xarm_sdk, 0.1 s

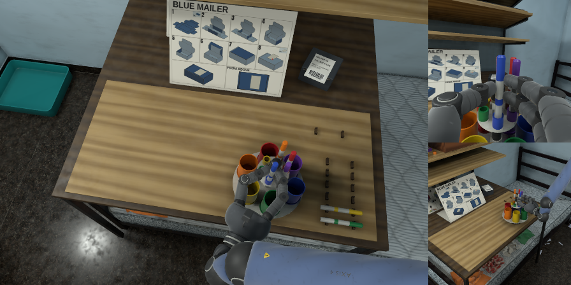R 811 -164 1006, 97 -24 0, -24 -97 -2, 9, tips 0 -16 176, 15 15 178, -15 16 178. Base. Camera 491 -112 1797, 43 13 -90, 26 -97 -1
arm.set_servo_cartesian([811.3, -164.4, 1006.2, -101.9, -88.8, -91.9])
arm.set_gripper_position(50)
arm.move_thumb(0.0, -15.9, 176.4)
arm.move_index(15.2, 15.3, 178.0)
arm.move_middle(-15.2, 15.6, 178.1)
base.move(0.0, 0.0, 0.0)

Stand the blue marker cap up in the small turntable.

arm.set_servo_cartesian([811.2, -164.8, 1000.7, -104.5, -88.8, -89.2])
arm.set_gripper_position(0)
arm.move_thumb(0.0, -8.3, 173.4)
arm.move_index(15.2, 8.8, 175.8)
arm.move_middle(-15.2, 9.0, 175.9)
base.move(0.0, 0.1, 0.0)
